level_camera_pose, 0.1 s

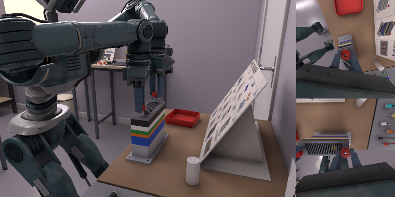R -27 219 634, -1 100 0, -13 0 -99, 28. L 26 219 770, 0 100 1, 66 0 -75, 27. Base. Camera 393, 0 30 95, 100 1 0
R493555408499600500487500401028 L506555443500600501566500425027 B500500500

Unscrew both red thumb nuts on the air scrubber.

R494555409500600500512500401024 L506555442500600501582500442025
